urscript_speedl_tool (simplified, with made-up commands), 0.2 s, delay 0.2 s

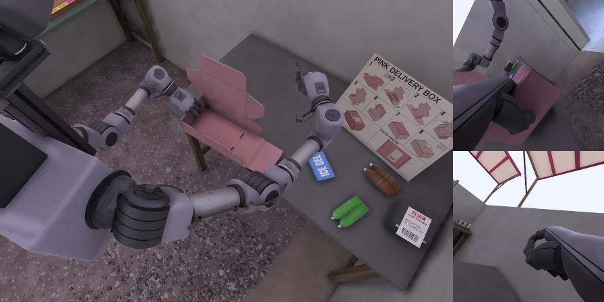R 220 738 667, -20 65 74, -3 -76 65, 0, tips 32 78 94, 26 110 121, 5 40 64, -11 37 58, -27 36 54. L -210 944 685, 31 95 7, -68 17 71, 4, tips 16 -41 122, 22 -60 125, 5 -59 125, -12 -57 121, -30 -57 109. Base. Camera 1810, -6 88 47, 100 6 0

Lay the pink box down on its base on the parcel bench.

right: speedl(in_tool([0.000, 0.000, 0.000, 0.00, 0.00, 0.00]), a=5)
right: rq_move(255)
right: set_thumb([0.000, 0.000, 0.000])
right: set_index([0.000, 0.000, 0.000])
right: set_middle([0.000, 0.000, 0.000])
right: set_ring([0.000, 0.000, 0.000])
right: set_little([0.000, 0.000, 0.000])
left: speedl(in_tool([0.000, 0.000, 0.000, 0.00, 0.00, 0.00]), a=5)
left: rq_move(255)
left: set_thumb([0.000, 0.000, 0.000])
left: set_index([0.000, 0.000, 0.000])
left: set_middle([0.000, 0.000, 0.000])
left: set_ring([0.000, 0.000, 0.000])
left: set_little([0.000, 0.000, 0.000])
set_base([0.050, 0.158, -0.18])
